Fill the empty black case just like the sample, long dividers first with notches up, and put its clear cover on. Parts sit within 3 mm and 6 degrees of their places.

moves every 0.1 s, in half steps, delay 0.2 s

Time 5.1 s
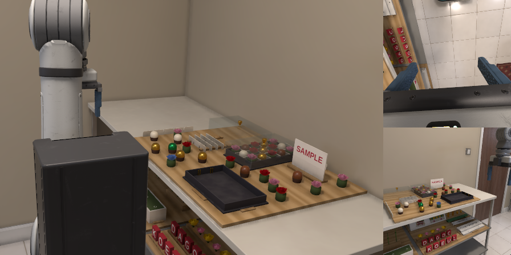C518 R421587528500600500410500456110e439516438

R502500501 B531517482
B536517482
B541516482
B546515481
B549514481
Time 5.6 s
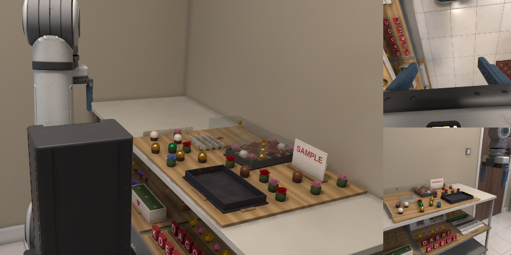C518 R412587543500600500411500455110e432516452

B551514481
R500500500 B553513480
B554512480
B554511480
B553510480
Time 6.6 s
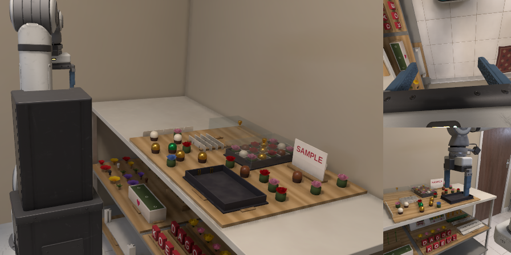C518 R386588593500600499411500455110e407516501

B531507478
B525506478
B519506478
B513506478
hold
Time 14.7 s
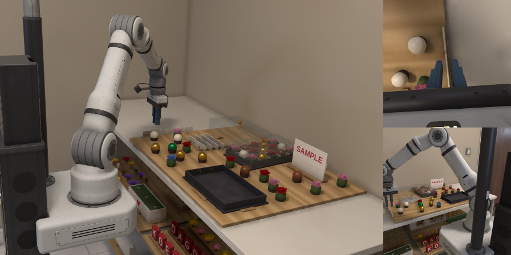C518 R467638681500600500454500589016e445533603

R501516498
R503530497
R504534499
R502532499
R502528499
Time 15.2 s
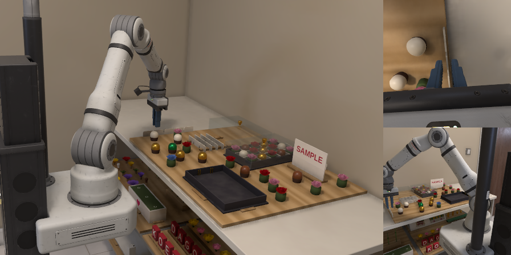C518 R467640681500600500454500589016e446534605

R502524499
hold
hold
hold
R500500500
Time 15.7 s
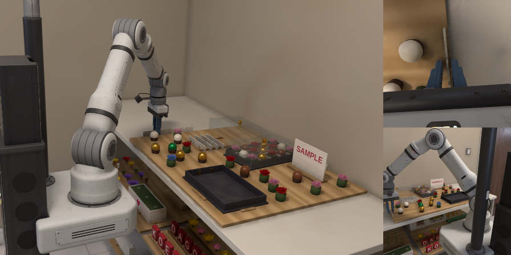C518 R468648681500600500454500589016e447536607

R500500500500500500484
hold
hold
hold
hold
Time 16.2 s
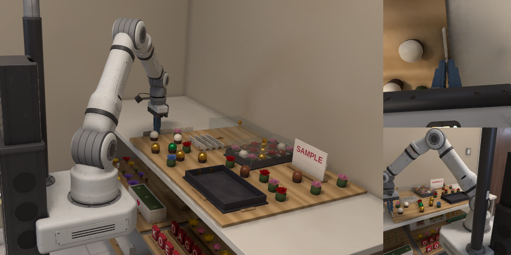C518 R468648681500600500454500589003e447536607

hold
R498498501
R498482501
R500464500
R501450498
R503450495500498500500
R512460476500492500500
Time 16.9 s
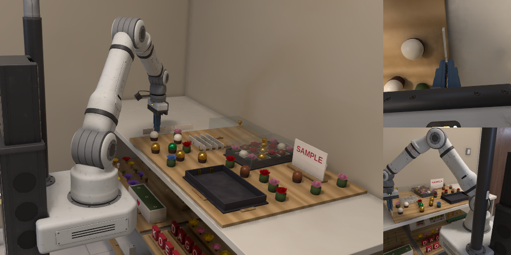C518 R468644681500600500454500589002e446535606

R527476452500484500500
R542486429500476500500
R550494413499472498500
R554498405499470498500
R554498405498468499500
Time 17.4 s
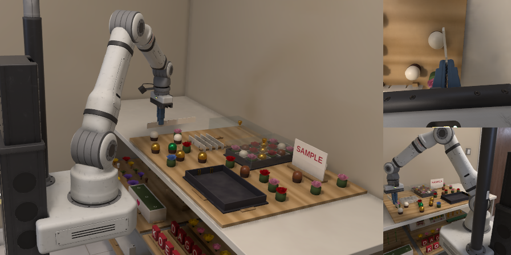C518 R472636674500600501447499585002e447529596

R554498405498466499500
R554498404498468501500
R554500404500468500500
R554500405499468498500
R556500405498468499500
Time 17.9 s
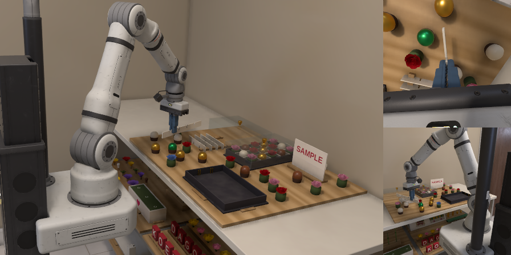C518 R488635645500600500422500563002e449522580

R556498405498468499500
R556500405498468499500
R554498404498468499500
R556498405498468499500
R556500405499468498500
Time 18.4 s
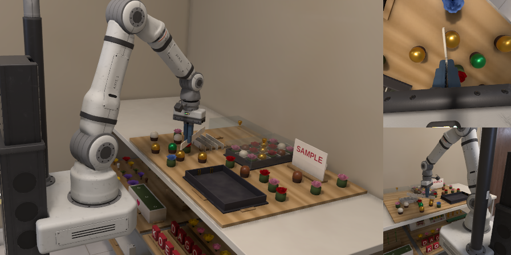C518 R502635619500600500407500536002e450519568

R555500403499468498500
R555500403498468499500
R556498405498468499500
R556498405498468499500
R555500403498468499500
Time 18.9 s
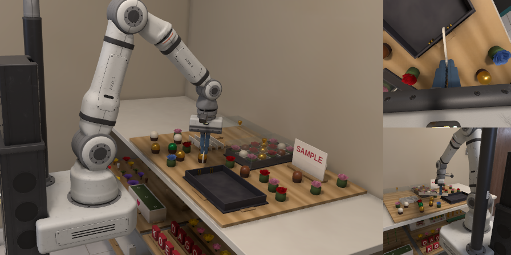C518 R516635593500600501400500507002e452518559

R555500403498468499500
R558500404498466499500
R558500404498468499500
R555502407498470501500
R550504413498470501500
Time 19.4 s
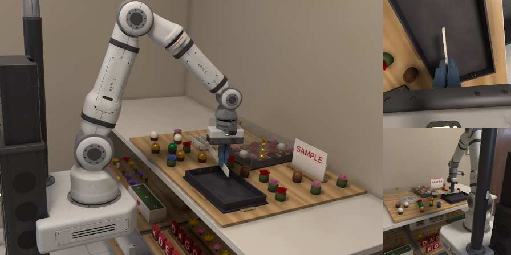C518 R531635567500600500403500476002e458519553

R539514434499478498500
R525520461499486498500
R514516482
hold
hold
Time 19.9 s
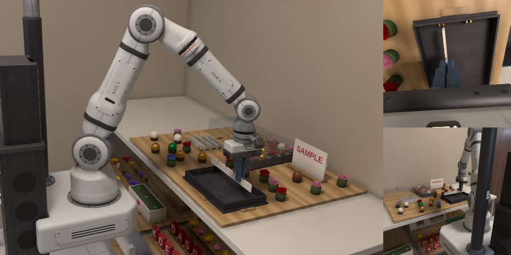C518 R542638548500600501411500455002e468523548

hold
hold
R501506502
R501514504
R501516504
R501512502
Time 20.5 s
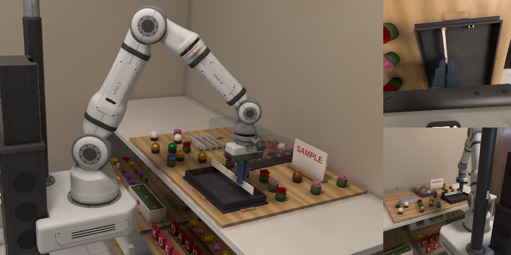C518 R542639547500600500411500454002e469523548

R500512500
R500514500
R500516500
R500516500
R500518500
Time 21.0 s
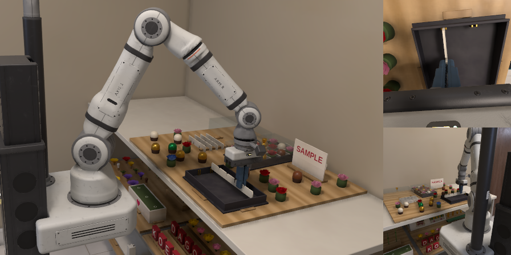C518 R543643548500600500411500454002e471524548

R500516500
R500510500
hold
R500500500498500501500
hold
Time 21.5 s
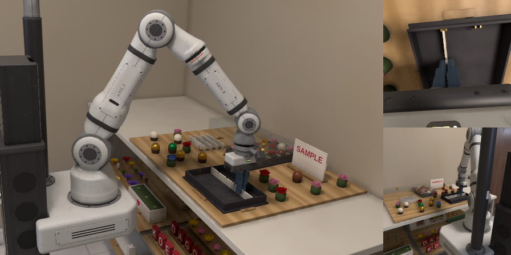C518 R543647548500600501411500454002e474525548

hold
R500502500500500500516
hold
hold
hold
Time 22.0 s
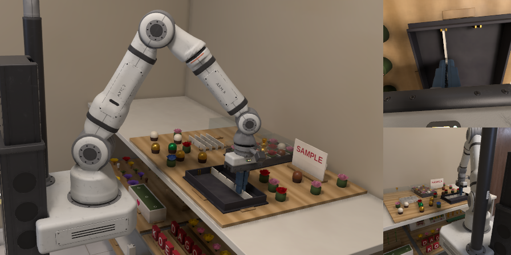C518 R543647548500600500411500454003e474526548

R500496500
R500482500
R500462500
R500438500
R500420500
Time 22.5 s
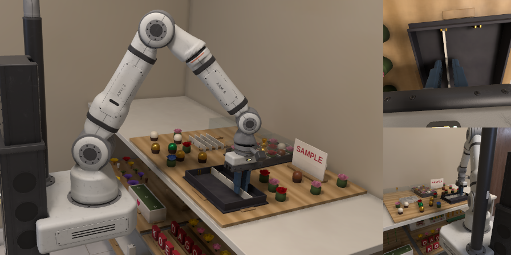C518 R543646548500600500411500454018e473525548

R503412503
R511414510499500498500
R528430528501500498500
R545448546503500495500
R564470562504500493500
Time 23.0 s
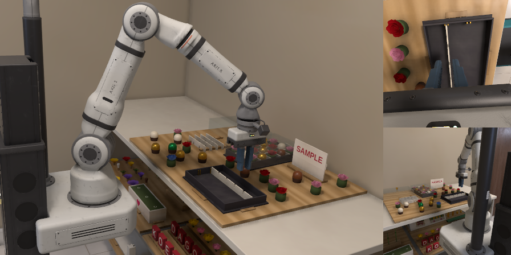C518 R544625549501600500411501454018e463521548

R572486570506500492500
R577496575506500490500
R578500577506500490500
R578500577506500490500
R577500575506500490500
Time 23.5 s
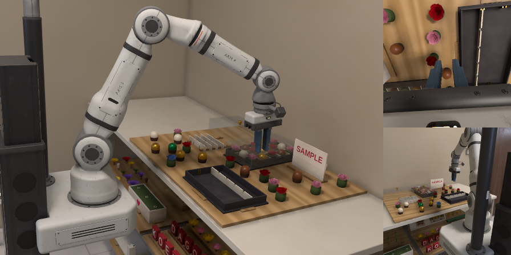C518 R561617565507600504411508454018e471524553

R577500575505500488500
R577500575505500488500
R577500575505500488500
R579500575506500490500
R579500575506500490500
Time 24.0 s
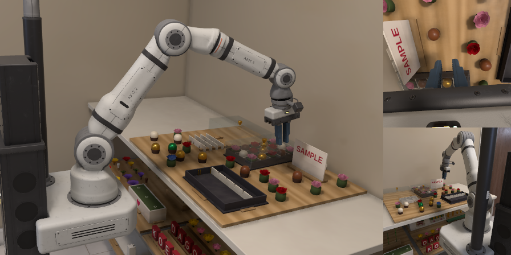C518 R582617586516598508413517455018e486533561

R577500575505498488500
R577500575507498488500
R577502575508500490500
R576510571506500490500
R569518567504500491500
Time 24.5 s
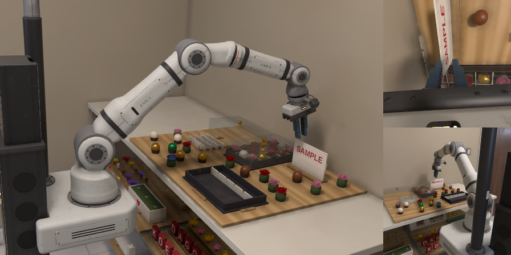C518 R603617606524596513415527455018e501548571

R550530549504500491500
R530546529
R518560514
R514572507
R514566505
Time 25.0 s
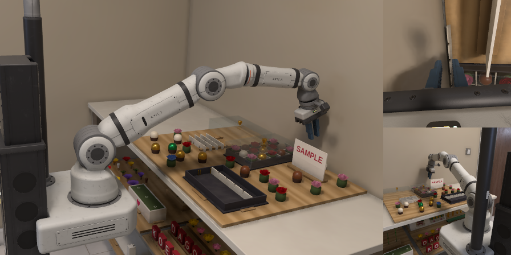C518 R618624621531594516417534456018e513569579

R512550505
R507528504
hold
hold
hold
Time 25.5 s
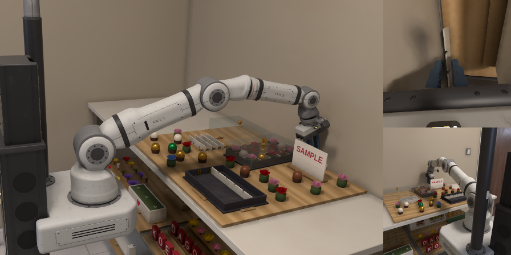C518 R622639623531594516417535456018e517577581

hold
R503514503
R506528509
R508534508
R508528506
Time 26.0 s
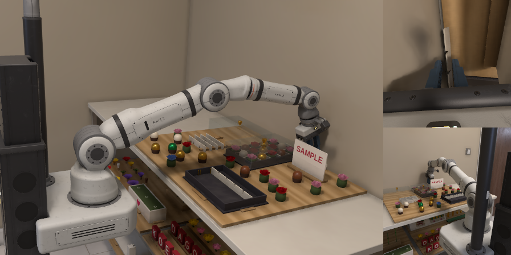C518 R622640623531594516417535456018e517578581

R507524502
R505522503
R502512501
R500502500
hold
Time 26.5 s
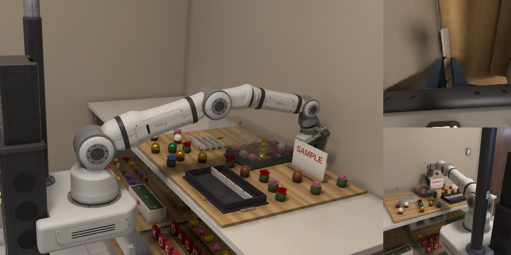C518 R624648625531594516417535456018e519585582

hold
R500500500500502500482
hold
hold
hold
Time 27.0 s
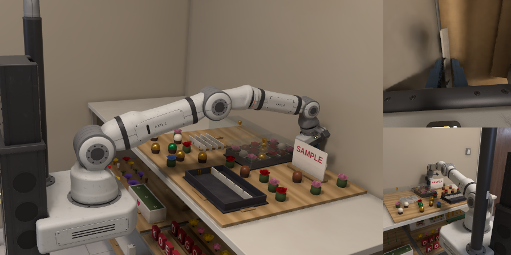C518 R624648625531594516417535457018e519585582

hold
hold
R500496500
R498484499
R495470497
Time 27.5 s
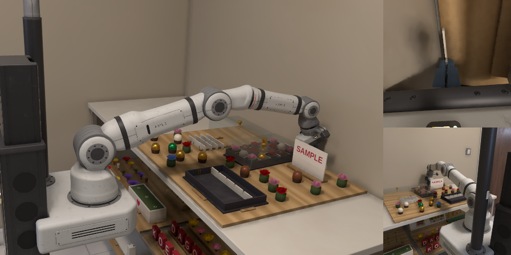C518 R624648625531594516417535457002e519585582

R493456496
R493446496
R493430498
R495416497
R492412494
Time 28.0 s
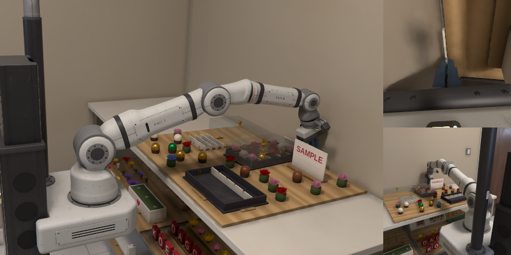C518 R623639624531594516417535457002e518580582

R487416489
R470430473499498502500
R451450455498498507500
R435470440498500507500
R425486433496500507500
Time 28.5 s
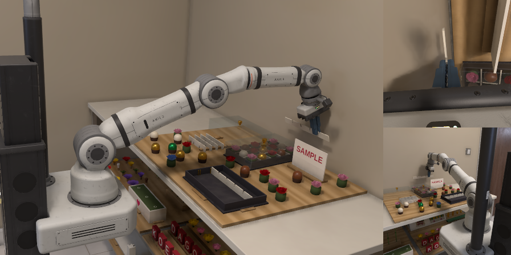C518 R619618621530594515417534456002e514572580

R419496426494500510500
R418500424494500510500
R419500426494500510500
R419500426494500510500
R419500428494500510500
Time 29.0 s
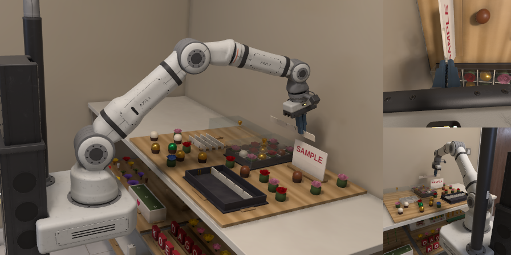C518 R599614603524596512415527455002e497544569

R419500428496500509500
R419500426496502509500
R421500425494502510500
R421500427494500510500
R421500427494500510500
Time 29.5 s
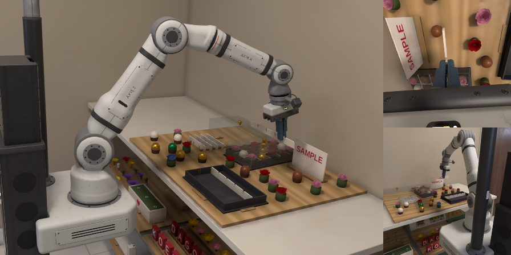C518 R577614583517598509413519455002e480529559

R421500425494500510500
R421500425494500510500
R421500425494500510500
R421500425494500510500
R421508427496500509500
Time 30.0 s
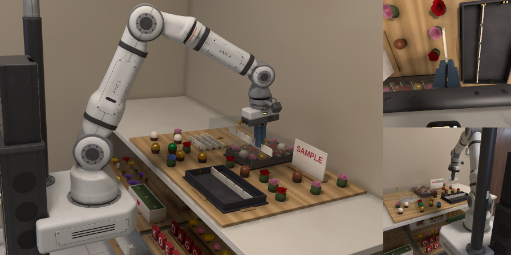C518 R555614563509600504412510454002e464521552

R424516431496500509500
R440534443496500507500
R458552459496500507500
R480570478
R494582493
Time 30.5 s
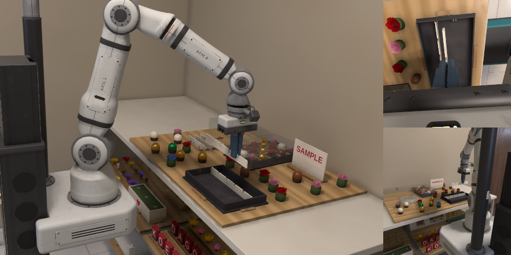C518 R534618545502600501411502454002e451517547

R500574500
R500556500
R500530500
hold
hold
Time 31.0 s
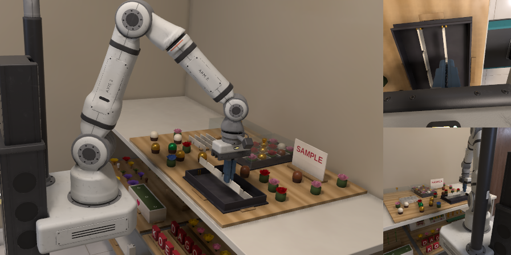C518 R532637542499600500411499454002e460520546

hold
R501506498
R501514498499500498500
R501516498
R500514500
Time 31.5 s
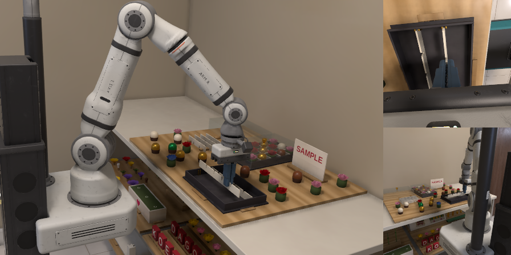C518 R532638542500600500411500454002e461520546

R500512500
R500514500
R500516500
R500518500
R500518500
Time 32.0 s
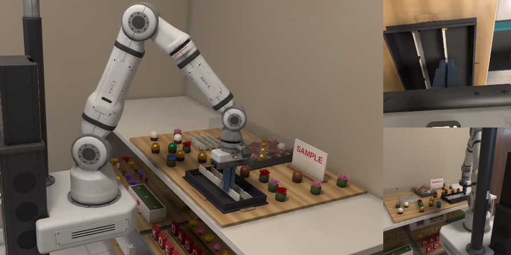C518 R532643542501600500411500454002e463521546

R500516500
R498510501
hold
hold
hold
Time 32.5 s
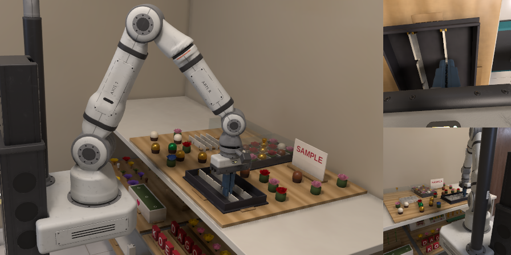C518 R532647542501600500411500454002e466522546

R500502500500500500514
hold
hold
hold
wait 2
R500488500
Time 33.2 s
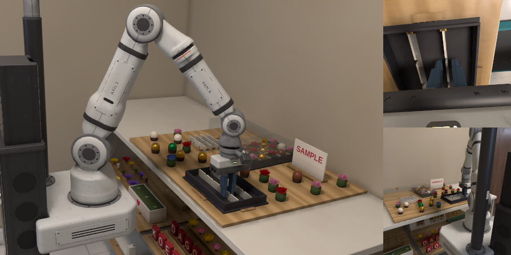C518 R532647542501600500411500454016e466522546

R500472500
R498464509
R496470524
R492478548
R486488574
